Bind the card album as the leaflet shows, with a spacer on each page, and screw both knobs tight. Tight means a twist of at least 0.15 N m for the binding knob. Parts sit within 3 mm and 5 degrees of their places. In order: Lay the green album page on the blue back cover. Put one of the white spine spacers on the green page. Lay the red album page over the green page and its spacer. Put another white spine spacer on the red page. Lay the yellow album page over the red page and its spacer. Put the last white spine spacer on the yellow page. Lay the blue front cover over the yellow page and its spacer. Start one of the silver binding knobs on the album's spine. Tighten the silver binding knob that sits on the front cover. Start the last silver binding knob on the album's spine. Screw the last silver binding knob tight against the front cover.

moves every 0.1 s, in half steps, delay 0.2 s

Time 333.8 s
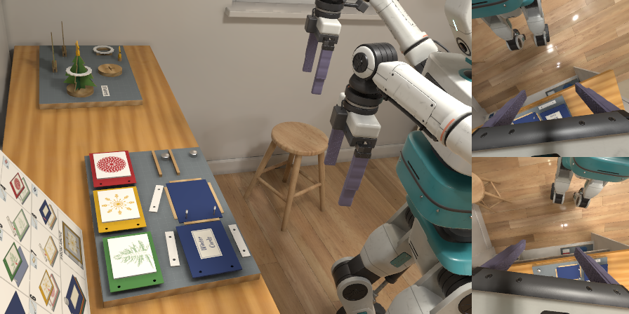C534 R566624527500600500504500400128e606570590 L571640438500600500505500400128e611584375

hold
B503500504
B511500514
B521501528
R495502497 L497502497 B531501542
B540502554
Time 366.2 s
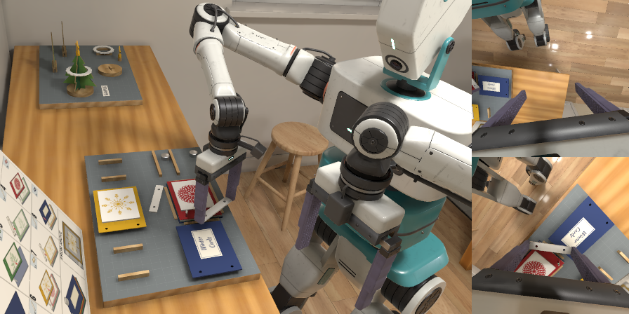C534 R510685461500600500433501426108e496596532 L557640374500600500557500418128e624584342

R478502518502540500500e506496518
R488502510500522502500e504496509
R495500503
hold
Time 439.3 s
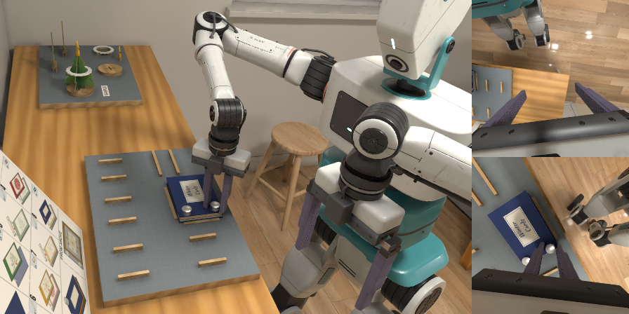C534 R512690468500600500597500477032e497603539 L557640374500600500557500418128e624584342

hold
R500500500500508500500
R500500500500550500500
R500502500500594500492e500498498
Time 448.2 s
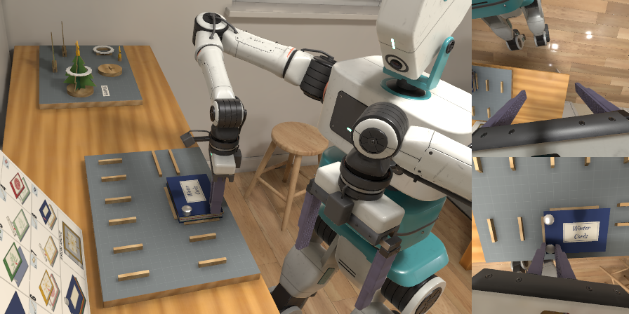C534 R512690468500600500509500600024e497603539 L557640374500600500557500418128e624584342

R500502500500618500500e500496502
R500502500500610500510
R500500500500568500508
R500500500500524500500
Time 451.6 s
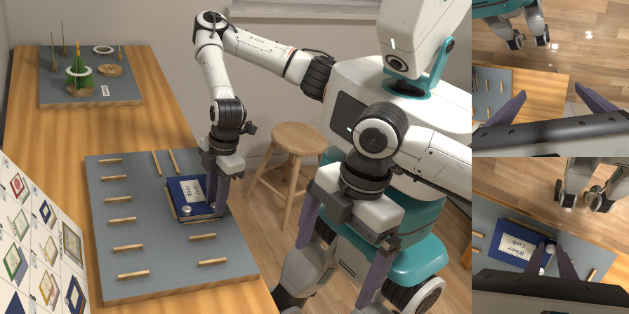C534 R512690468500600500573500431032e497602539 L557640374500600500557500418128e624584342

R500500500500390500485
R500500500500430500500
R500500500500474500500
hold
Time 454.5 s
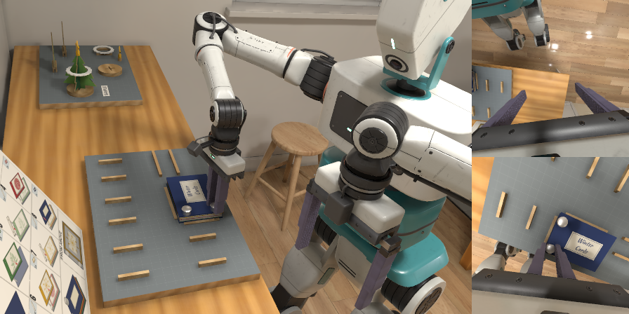C534 R512690468500600500454500589024e497603539 L557640374500600500557500418128e624584342

R500502500500618500500
R500502500500620500500
R500502500500620500500e500498502
R500502500500610500510
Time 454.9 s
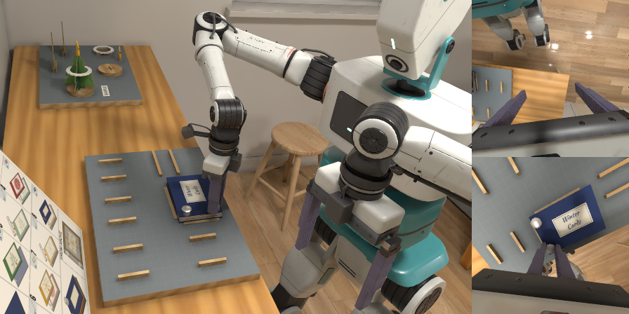C534 R512690468500600500550500587024e497603539 L557640374500600500557500418128e624584342

R500502500500568500508
R500500500500524500500
R500500500500504500500
hold
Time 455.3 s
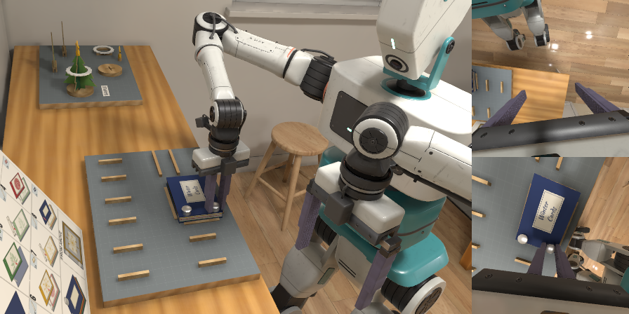C534 R512690468500600500587500550025e497603539 L557640374500600500557500418128e624584342

hold
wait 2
R500500500500452500500
R500498502500402500500e502498502
R500498502500384500500
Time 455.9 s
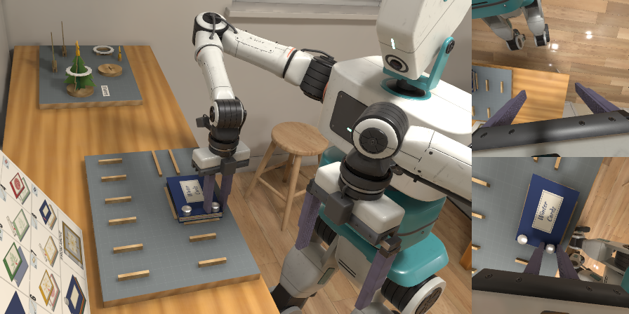C534 R512690468500600500585500553032e497603539 L557640374500600500557500418128e624584342

R500500500500384500500
R500500500500384500500e500496500
R498500500500384500500
R500500500500384500500
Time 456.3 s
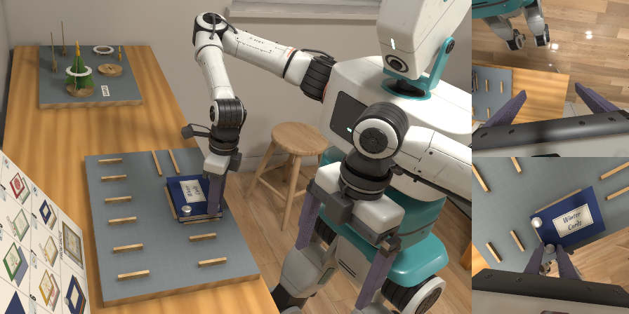C534 R512690468500600500515500599032e497603539 L557640374500600500557500418128e624584342

R500500500500384500500e500498500
R500500500500382500500
R500500500500382500500
R500500500500384500500e500500498
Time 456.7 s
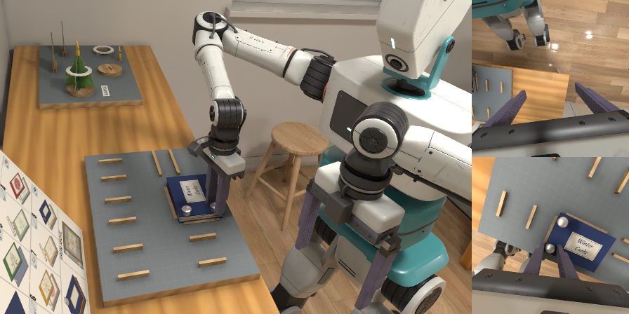C534 R511690468500600500426500567032e497603539 L557640374500600500557500418128e624584342

R500500500500384500500
R500500500500384498500
R500500500500384498500e500496498
R500500500500384500500
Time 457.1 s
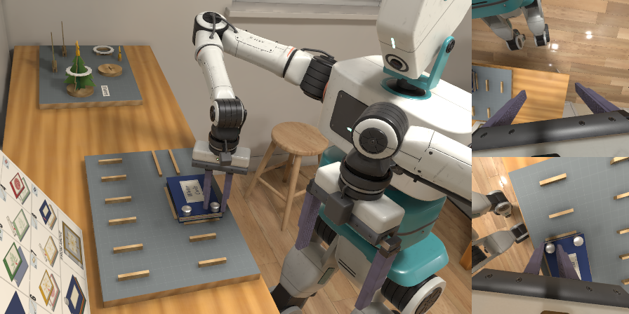C534 R511690468500600500400500497032e497603539 L557640374500600500557500418128e624584342

R500500500498382500500
R500500500500382500500e500498500
R500500500500384500500
R500500498500384500500
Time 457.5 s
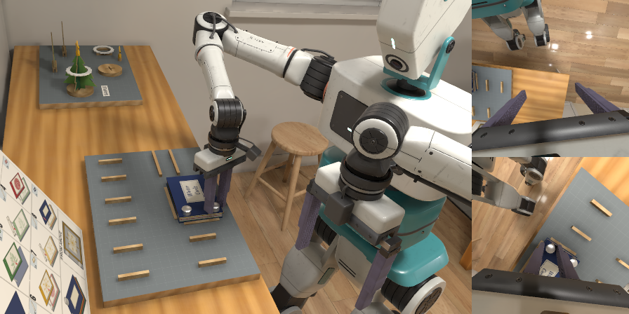C534 R511690468500600500447500415032e497603539 L557640374500600500557500418128e624584342

R500500500500384500500e500498500
R500500500500384500500
R500500500500384500500
R500500500500384500500e500498500
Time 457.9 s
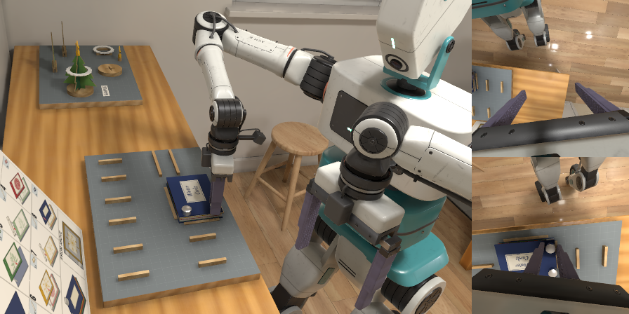C534 R511690468500600500520500402032e497603539 L557640374500600500557500418128e624584342

R500500500500390500483
R500500500500430500500
hold
hold
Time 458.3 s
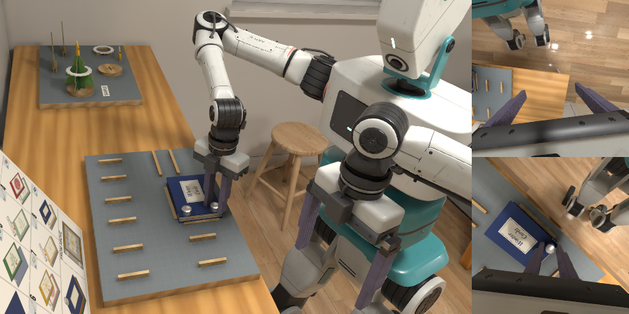C534 R512690468500600500586500449032e497603539 L557640374500600500557500418128e624584342

hold
hold
R500500500500508500500
R500500500500548500500
R500500500500590500500e501496496
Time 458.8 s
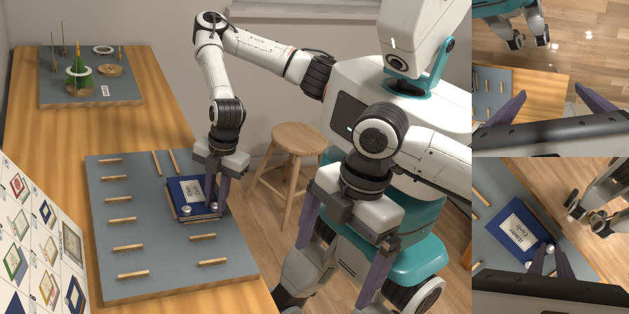C534 R512690468500600500586500450024e497603539 L557640374500600500557500418128e624584342

R500500500500608500500
R500500500500612500500
R500500500500614500500e500500498
R500500500500614500500
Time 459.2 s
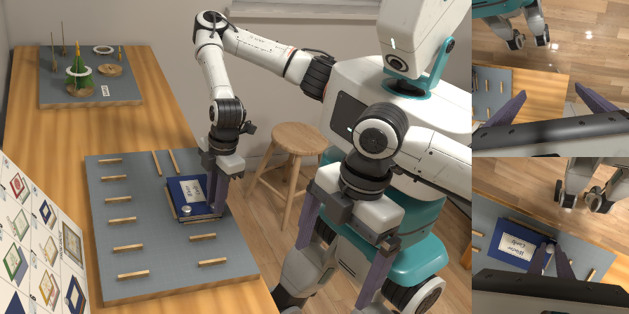C534 R512690468500600500538500408024e497603539 L557640374500600500557500418128e624584342

R500500500500614500500
R500500500500614500500e500498500
R500500500500614500500
R500500500500614500500
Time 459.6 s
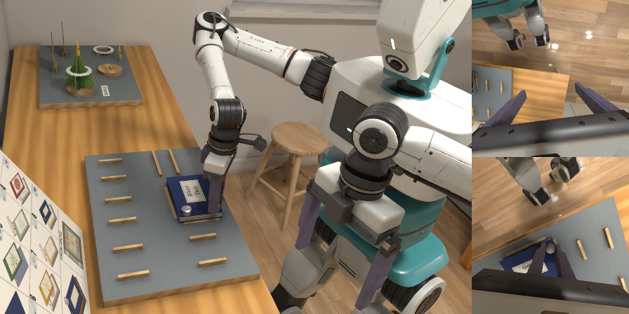C534 R512690468500600500455500410024e497603539 L557640374500600500557500418128e624584342

R500500500500614498500e500500502
R500500500500614498500
R500500500500614500500
R500502500500614500500e500498500
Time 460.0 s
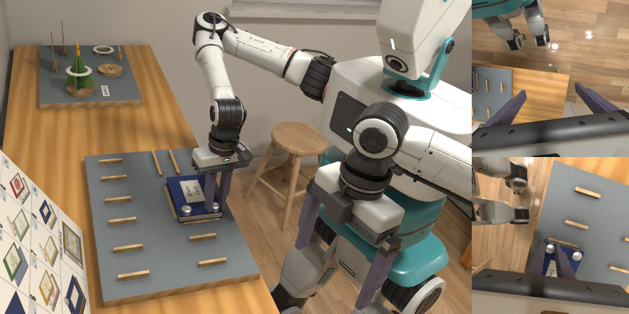C534 R512690468500600500403500475024e497603539 L557640374500600500557500418128e624584342

R500500500500614500500
R500500500500614500500
R500500500500614498500e500500500
R500500500500614500500
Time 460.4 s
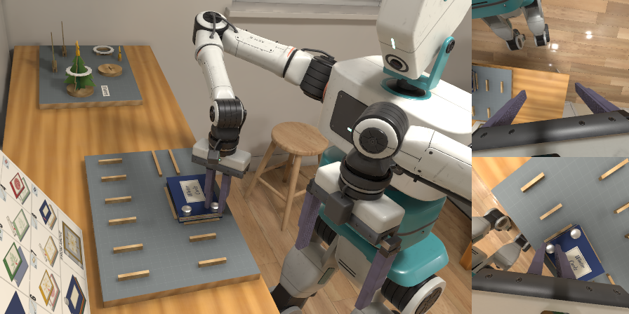C534 R512690468500600500417500556024e497603539 L557640374500600500557500418128e624584342

R500500500500614500500
R500500500500614500500e500500500
R500502500500614500500
R500500500500612500500
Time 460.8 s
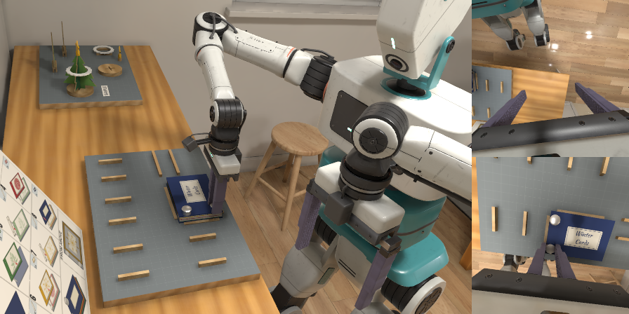C534 R511690468500600500478500597024e497603539 L557640374500600500557500418128e624584342

R500500500500600500500e500498500
R500500500500582500500
R500500500500550500500
hold
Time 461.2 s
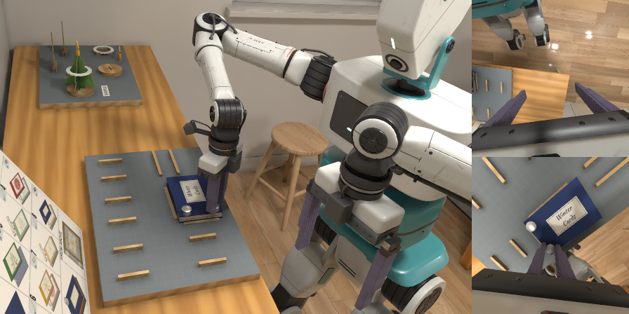C534 R511690468500600500554500584024e497603539 L557640374500600500557500418128e624584342

hold
hold
hold
R500500500500502500512
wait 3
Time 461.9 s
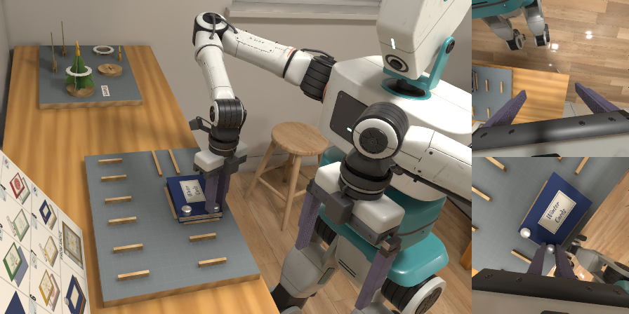C534 R512690468500600500571500570024e497603539 L557640374500600500557500418128e624584342

hold
hold
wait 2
R500474500
R500446500500500500523
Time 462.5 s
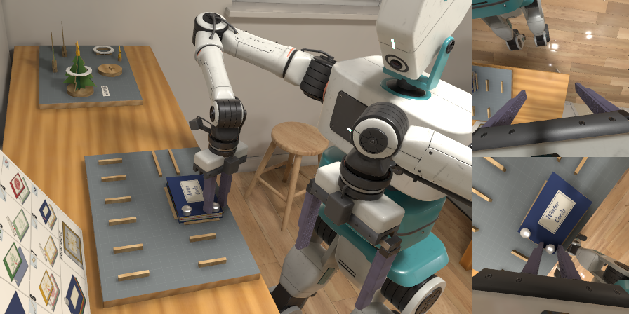C534 R512690468500600500572500570036e497603539 L557640374500600500557500418128e624584342

R500426500
R500418500500500498538e512464513
R500424500e511466507
R500440500502500500540
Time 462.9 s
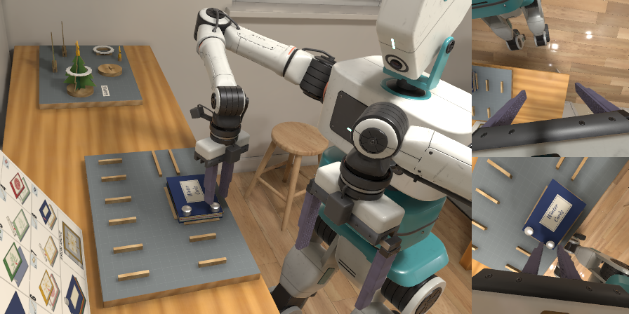C534 R511680468500600500572500570036e498600541 L557640374500600500557500418128e624584342

R500460500502500500528
R500476500
R500488500
hold
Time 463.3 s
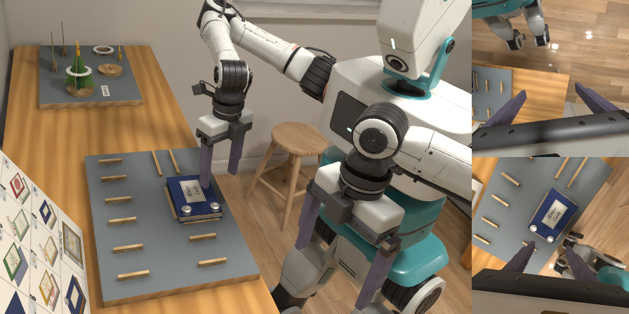C534 R511666468500600500572500570080e500594542 L557640374500600500557500418128e624584342

hold
hold
hold
hold
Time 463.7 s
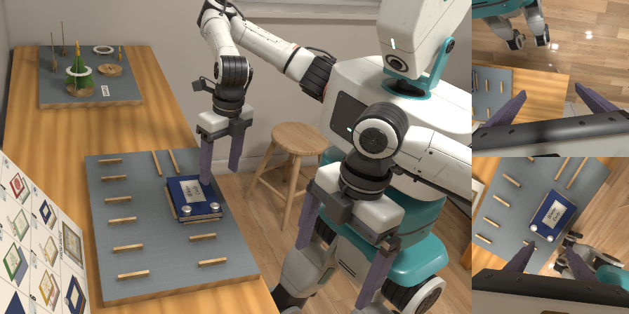C534 R511665468500600500572500570080e500594542 L557640374500600500557500418128e624584342

hold
hold
hold
hold
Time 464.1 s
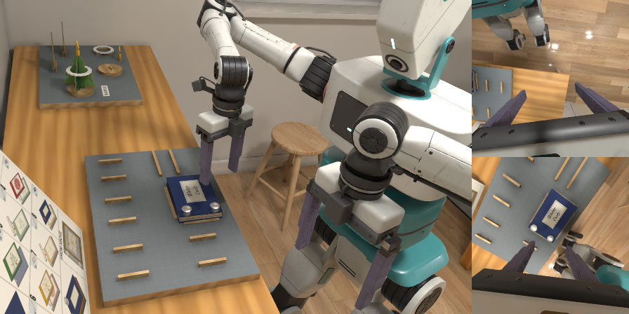C534 R511665468500600500572500570080e500594542 L557640374500600500557500418128e624584342

hold
hold
hold
hold
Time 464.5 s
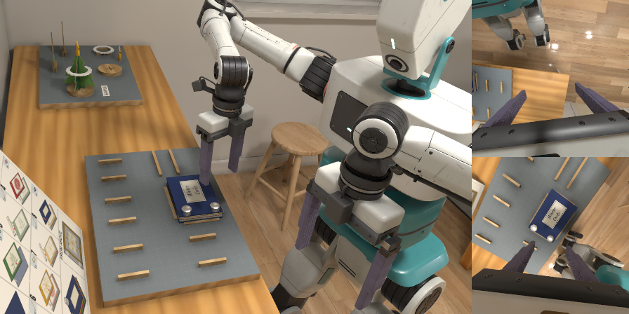C534 R511665468500600500572500570080e500594542 L557640374500600500557500418128e624584342

done
